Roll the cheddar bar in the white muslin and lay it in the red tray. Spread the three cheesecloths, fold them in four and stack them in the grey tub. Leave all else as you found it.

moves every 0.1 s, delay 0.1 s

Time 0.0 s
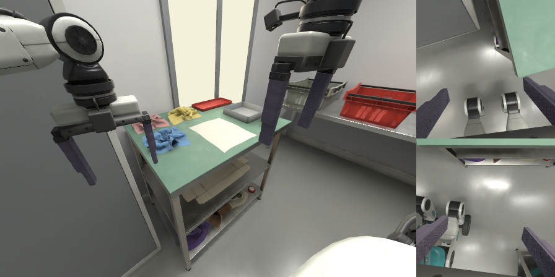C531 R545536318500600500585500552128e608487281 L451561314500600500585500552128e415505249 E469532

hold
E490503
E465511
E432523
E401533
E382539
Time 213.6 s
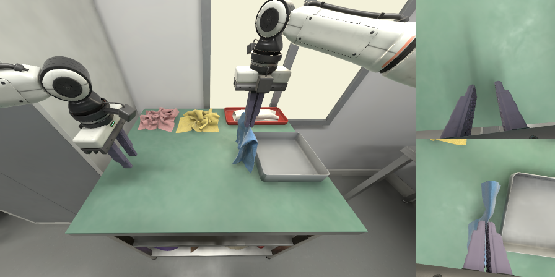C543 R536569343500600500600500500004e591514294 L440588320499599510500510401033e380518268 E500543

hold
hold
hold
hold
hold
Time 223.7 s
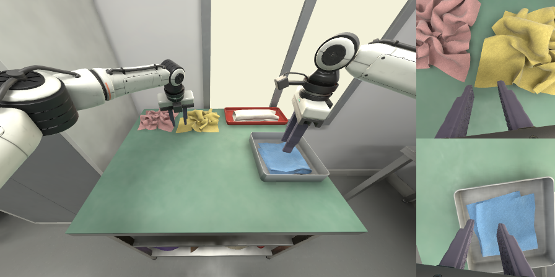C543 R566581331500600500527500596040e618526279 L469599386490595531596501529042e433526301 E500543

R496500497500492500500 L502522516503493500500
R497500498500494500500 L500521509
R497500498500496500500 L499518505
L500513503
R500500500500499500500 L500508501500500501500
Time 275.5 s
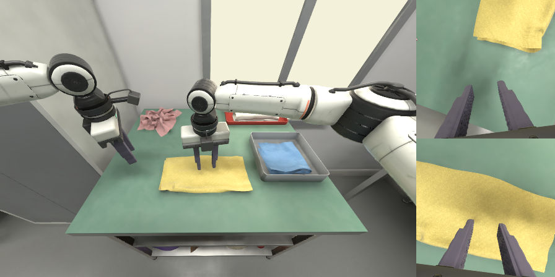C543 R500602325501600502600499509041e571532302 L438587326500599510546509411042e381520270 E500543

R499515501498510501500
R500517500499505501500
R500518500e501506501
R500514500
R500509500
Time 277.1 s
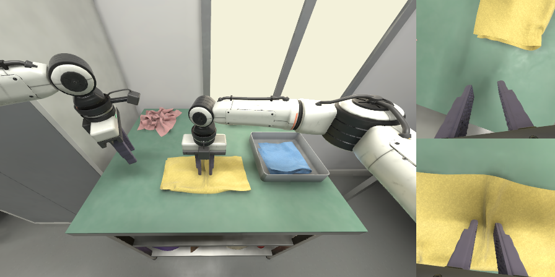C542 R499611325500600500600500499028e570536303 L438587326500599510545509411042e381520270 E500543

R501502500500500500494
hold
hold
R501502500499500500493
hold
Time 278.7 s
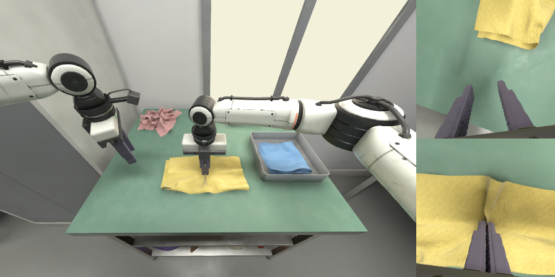C542 R500611325500600500600500499002e571536303 L438587326500599510545509411042e381520270 E500543

hold
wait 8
R500502499500500500512
hold
hold
R501502500
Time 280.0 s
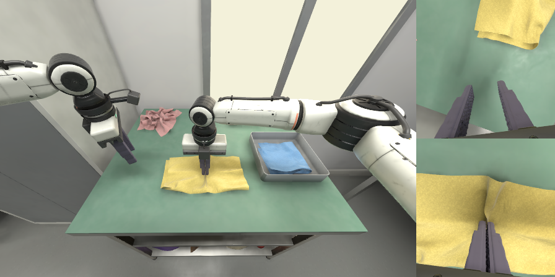C543 R499611325500600500600500499013e571536303 L438587326500599510545509411042e381520270 E500543

R501502500500500500511
hold
hold
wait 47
R501502500499500499510
hold
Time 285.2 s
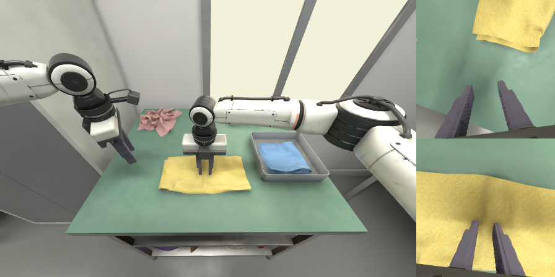C542 R499611325500600500600500499024e571536303 L438587326500599510545509411042e381520270 E500543

hold
hold
hold
hold
R500502499500500500511
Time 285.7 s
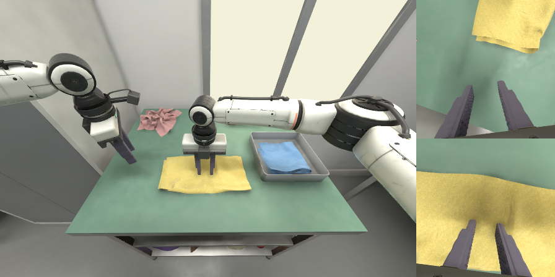C542 R500611325500600500600500499034e570536303 L438587326500599510545509411042e381520270 E500543

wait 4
R500501500
hold
hold
R500496499
R499492499500499500513
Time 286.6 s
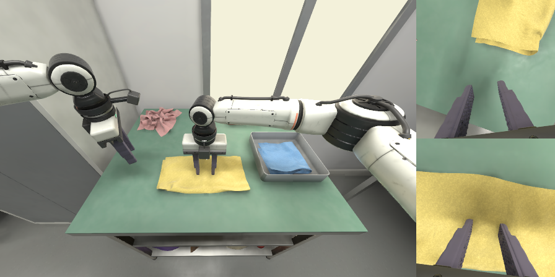C543 R500611325500600500600500499045e571536303 L438587326500599510545509411042e381520270 E500543

R495493499
R491498499500500500500
R493501499
R497502500
R500505500
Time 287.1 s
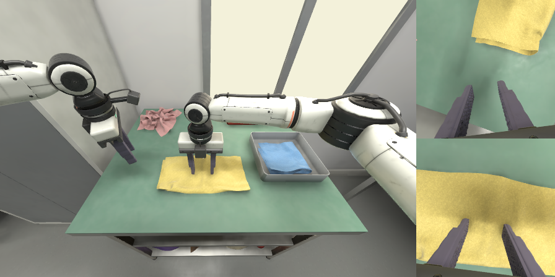C543 R497609325500600500600500499058e568536303 L438587326500599510545509411042e381520270 E500543

R500507500
R500505500
hold
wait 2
R500501500500500500490
R500501500500500500490
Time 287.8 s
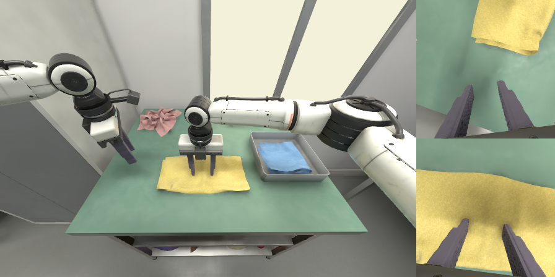C543 R497611325500600500600500499058e568537303 L438587326500599510545509411042e381520270 E500543

R500501500500500500490
hold
R500501500500500500503
hold
R501501500500500500494
hold
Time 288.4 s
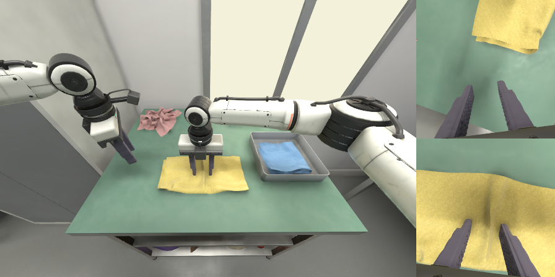C543 R497611325500600500600500499050e568537303 L438587326500599510545509411042e381520270 E500543

R500501500500500500490
R500501500500500500490
hold
R500501500500500500503
R500501500500500500494
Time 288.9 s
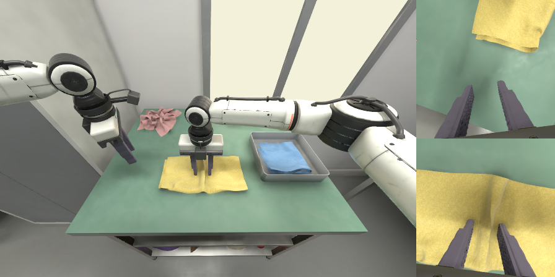C543 R497611325500600500600500499044e568537303 L438587326500599510545509411042e381520270 E500543

R500501500500500500490
R500501500500500500490
R500501500500500500490
R500501500500500500503
hold
R500501500500500500494
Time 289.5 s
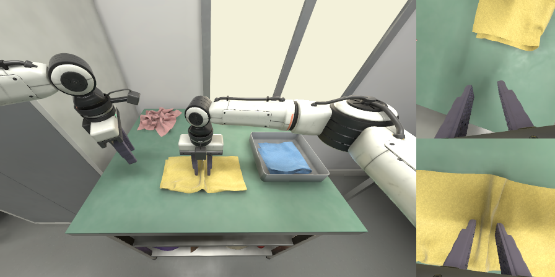C543 R497611325500600500600500499034e568537303 L438587326500599510545509411042e381520270 E500543

hold
R500501500500500500490
R500501500500500500490
R500501500500500500503
hold
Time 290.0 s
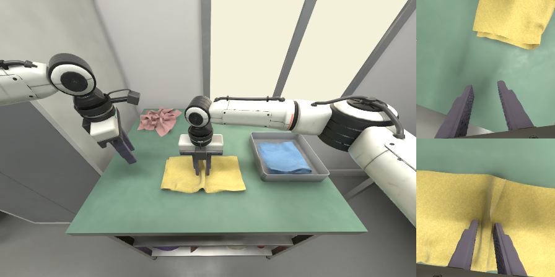C543 R497611325500600500600500499028e568537303 L438587326500599510545509411042e381520270 E500543

R500501500500500500492
R500501500500500500490
R500501500500500500490
R500501500500500500490
hold
R500501500500500500503
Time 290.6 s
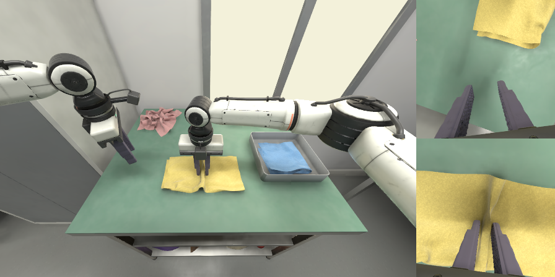C543 R497611325500600500600500499020e568537303 L438587326500599510545509411042e381520270 E500543

R500501500500500500494
hold
hold
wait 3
R499501500500500500493
R499501500500500500493
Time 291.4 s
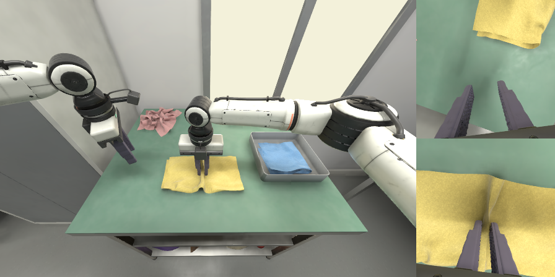C542 R497611325500600500600500499008e568536303 L438587326500599510545509411042e381520270 E500543

R500502500
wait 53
R500500500500500500508
R500498500500500500514
R499498500
R497498500500500500517
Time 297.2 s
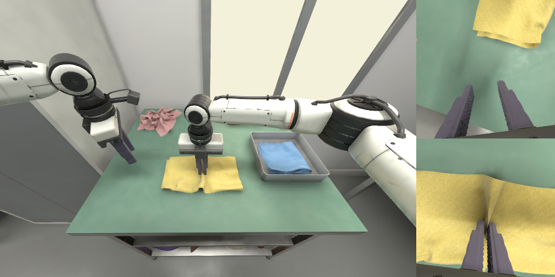C543 R497610325500600500600500499015e568536303 L438587326500599510545509411042e381520270 E500543

R496498500
R496499500
hold
R499501500
R500504500
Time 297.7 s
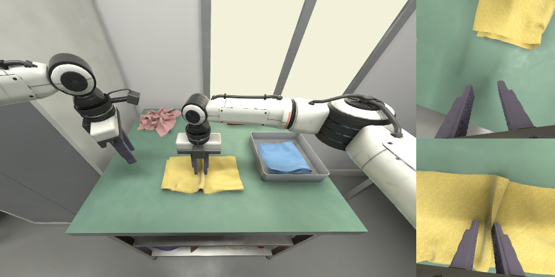C543 R495610325500600500600500499024e567536303 L438587326500599510545509411042e381520270 E500543

R500506500
hold
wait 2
R501501500500500500493
R501501500500500500490
R501501500500500500490
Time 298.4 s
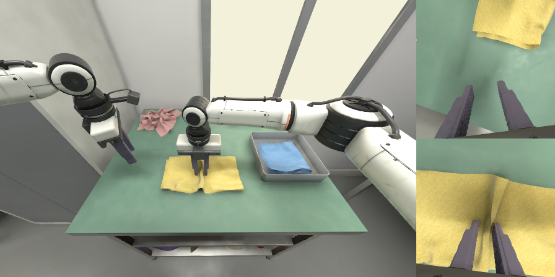C543 R496611325500600500600500499024e567537303 L438587326500599510545509411042e381520270 E500543

R501501500500500500490
hold
R501501500500500500493
R500501500500500500493
R500501500500500500493
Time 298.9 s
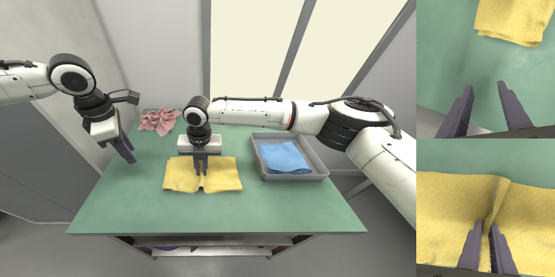C543 R496611325500600500600500499014e567537303 L438587326500599510545509411042e381520270 E500543

R500501500500500500495
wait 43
R501501500
R502501500
R503501500
hold
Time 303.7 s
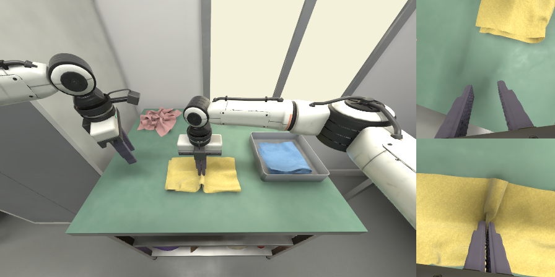C543 R496611325500600500600500499003e568537303 L438587326500599510545509411042e381520270 E500543

hold
hold
R501491501
R501481501
R500476500e499483500
R500476499e498484500
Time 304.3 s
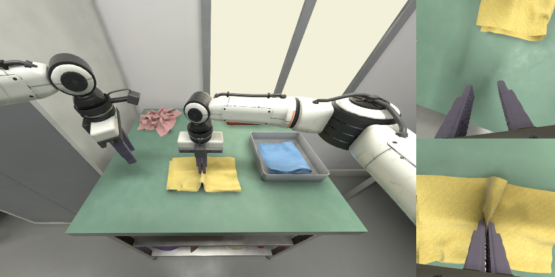C543 R497607325500600500600500499003e568535303 L438587325500599510545509411042e381520270 E500543

R499476500
R500478500
R500487500
hold
R500500500
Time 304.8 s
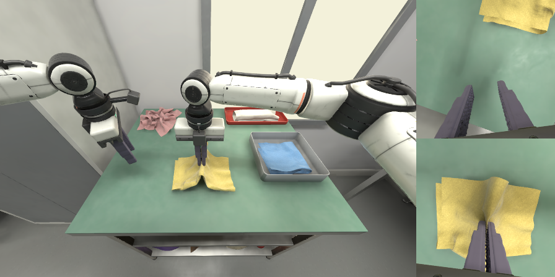C543 R497596325500600500600500499003e568529302 L438587326500599510545509411042e381520270 E500543

hold
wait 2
R500494500
R500488500
R500481501
R501476501
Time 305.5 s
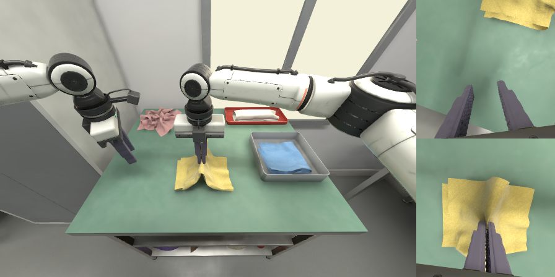C543 R497592325500600500600500499003e568527302 L438587326500599510545509411042e381520270 E500543

R503472501
R504470501
R509469505
R515470507e508483496
R521475510499499500500
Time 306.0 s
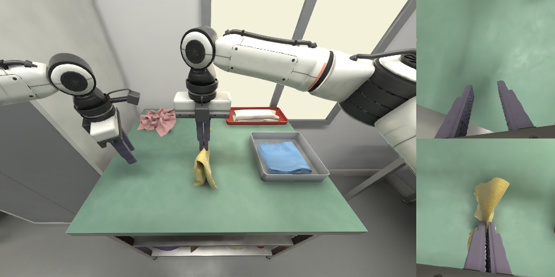C543 R500577326500600500600500499003e569521301 L438587326500599510545509411042e381520270 E500543

R525482511
R526491512
R526497513
R527500513
R529501514
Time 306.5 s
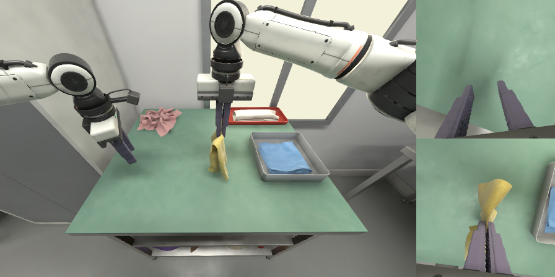C543 R513570333500600499600500500003e578517299 L438587326500599510545509411042e381520270 E500543

R530502515
R531502515e517500495
R529502514501500499500
R526501512
R520501509
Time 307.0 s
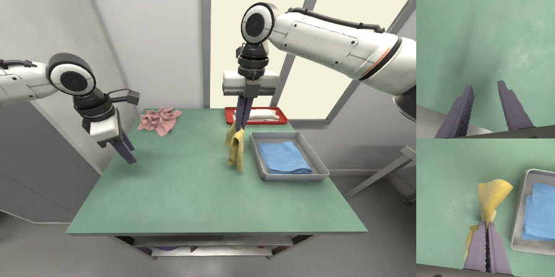C543 R529571341500600500600500500003e587518297 L438587325500599510545509411042e381520270 E500543

R514502507
R507501504
hold
hold
hold
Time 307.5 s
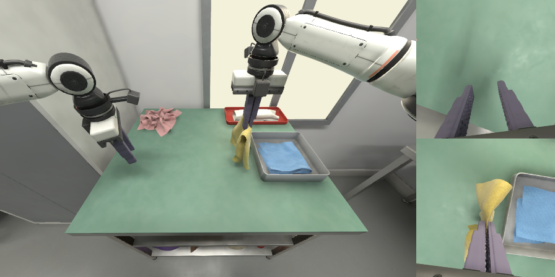C543 R535571343500600500600500500003e591519296 L438587326500599510545509411042e381520270 E500543

hold
hold
R500500500
hold
hold
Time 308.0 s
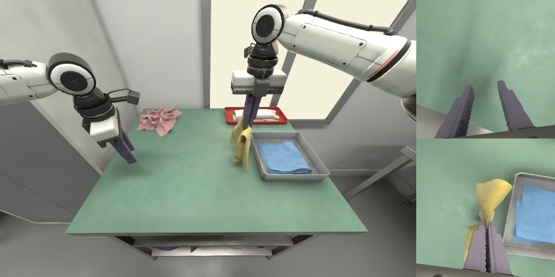C543 R535571343501600500600499500003e591519296 L438587326500599510545509411042e381520270 E500543

hold
hold
hold
hold
hold
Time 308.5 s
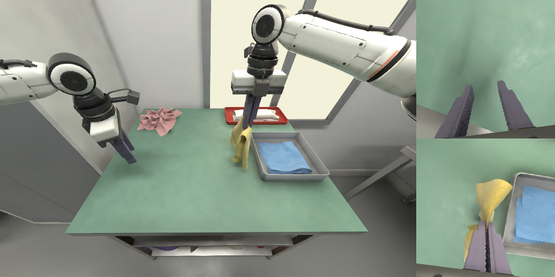C543 R535571343501600500600499500003e591519296 L438587326500599510545509411042e381520270 E500543

R504501500499500501500
R508503500500500502500
R512505500500500503500
R516506500500500504500
R519508500500500505500
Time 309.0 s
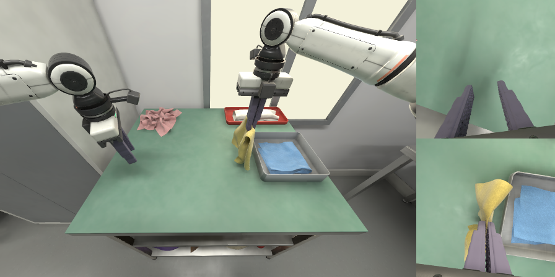C543 R540573343496600500600504500003e597521294 L438587326500599510545509411042e381520270 E500543

R522510500500500506500
R522511500500500506500
R521512500500500506500
R520513500500500507500e523510485
R520513500500500508500e523509483
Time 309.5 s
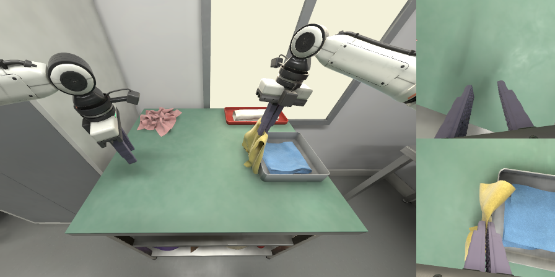C543 R551580343484599500599516500003e609528287 L438587326500599510545509411042e381520270 E500543

R520514500500500509500
R520514500499500509500
R520513500500500509500
R520513500500500509500
R520513500500500509500
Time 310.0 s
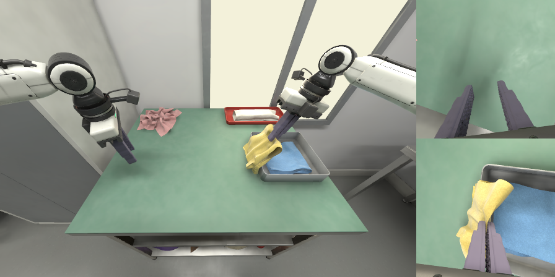C543 R561586343469595500595531500003e618533280 L438587326500599510545509411042e381520270 E500543

R520513500500500509500
R520512500500500510500
R520512500500501509500
R521512500500501508500
R521512500500500507500
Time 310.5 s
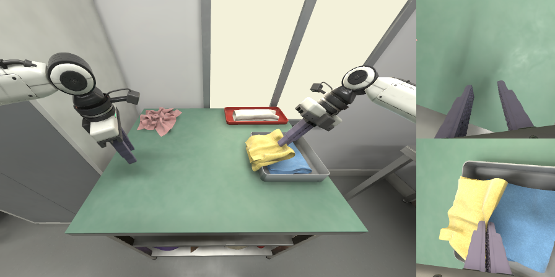C543 R572593343453588500588547500003e625539272 L438587326500599510545509411042e381520270 E500543

R521512500500500507500
R521512500500500507500
R521513500500500505500
R520515500500500503500
R518514500
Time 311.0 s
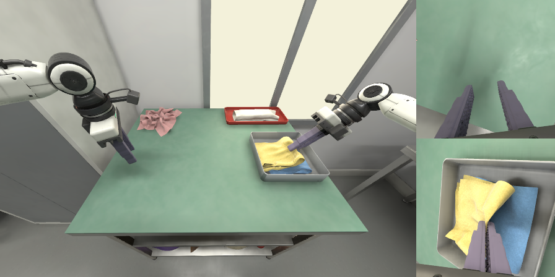C543 R584600343443582500582557500003e627543269 L438587326500599510545509411042e381520270 E500543

R516512500
R512509500e500498499
R509506500
hold
R501501500
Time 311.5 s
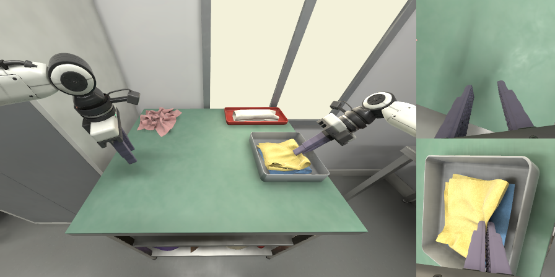C543 R591605343442582500582558500003e627545268 L438587326500599510545509411042e381520270 E500543

hold
hold
R502501500
R504501500500500501512
R504500500
R502498500
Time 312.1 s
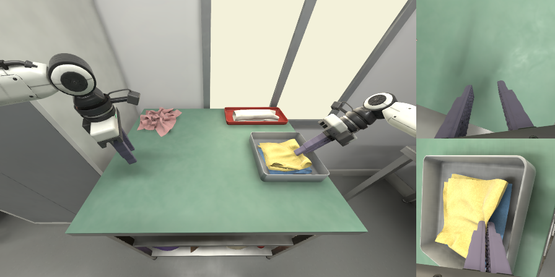C543 R592605343442581500581558500003e627545269 L438587325500599510545509411042e381520270 E500543

R501497500500500498500
R502497500500500497500
R505494500500500496500
R509491500500500494500
R511488500500500492500
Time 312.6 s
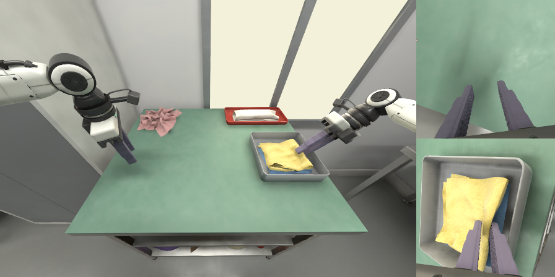C543 R594602343447585500585553500015e627543268 L438587326500599510545509411042e381520270 E500543

R512484500500500491503
R512480500500500489500
R509476499500500487511
R502471499500500485500
R493468500500500484508
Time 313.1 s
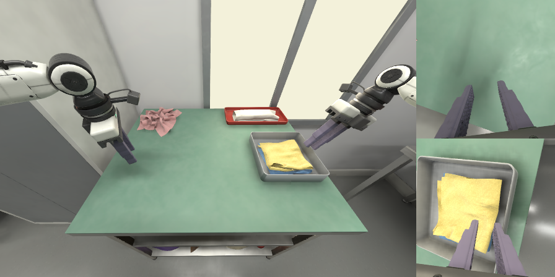C543 R599590343467595500595533500026e627536269 L438587326500599510545509411042e381520270 E500543

R481470501499499483500
R472474500499499483504
R468481500500500484500e483483520
R469487500500500486500e482485519
R480493500500500491500
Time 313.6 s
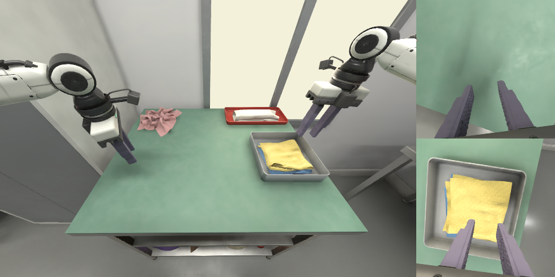C543 R585578343498600500600502500038e620527278 L438587326500599510545509411042e381520270 E500543

hold
hold
hold
L500500504500497499500
L501500509501495499500
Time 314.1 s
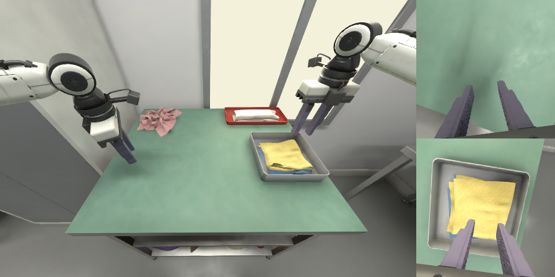C543 R583577343500600500600500500038e618527279 L438587326500599510547509412042e381520270 E500543

L502500514501492499500
L503500518502489498500
L504501523502486497500
L504501526502484497500
L504502528502484497500
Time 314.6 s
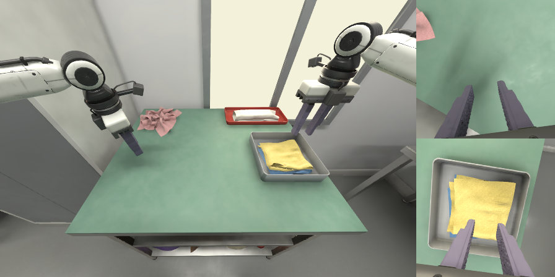C543 R583577343500600500600500500038e618527279 L440588335501599513563509423042e384520274 E500543

L503502528503484497500e511498511
L503503528503484497500e512497511
L503503528503484497500
L503504529503484497500
L504504529503484497500
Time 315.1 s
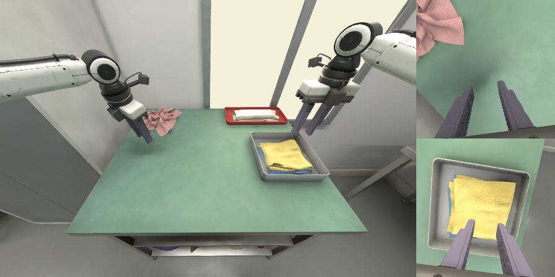C543 R583577343500600500600500500038e618527279 L442589352502598518586507449042e393520282 E500543

L503505529503484497500
L503505530503484497500
L503506530503484497500
L503506530503484497500
L503507530503484497500e520504513
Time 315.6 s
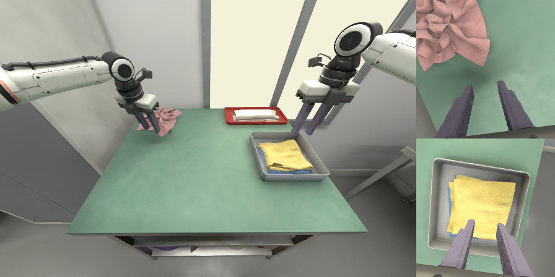C543 R583577343500600500600500500038e618527279 L443592367502597522597504475042e400522288 E500543

L503508530503485497500e522504513
L503513531502488498500
L503518532502492499500
L502524527501496499500
L501528520
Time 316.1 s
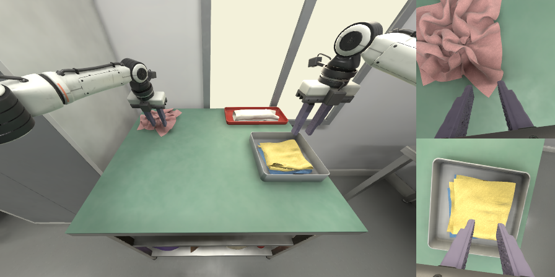C543 R583577343500600500600500500038e618527279 L445599384500597525600500497042e414527297 E500543

L501525512
L500519505
L500512502
L500509501
L500505500
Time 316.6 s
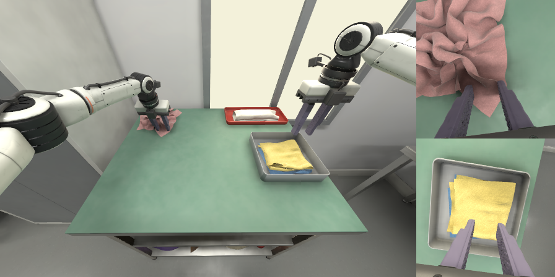C543 R583577343500600500600500500038e618527279 L445610388501597526600500497042e422535300 E500543

hold
hold
L500501500500500500490
L500501500500500500490
L500501500500500500490
hold
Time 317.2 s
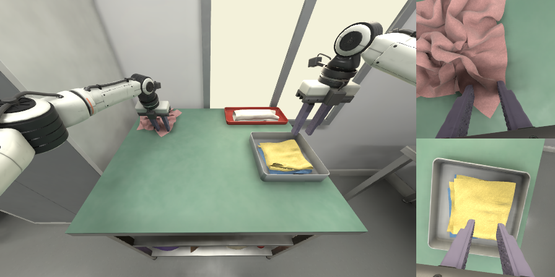C543 R583577343500600500600500500038e618527279 L445610388501597526600500497032e422536300 E500543

L499501500500500500497
hold
hold
hold
L500501500500500501492
hold
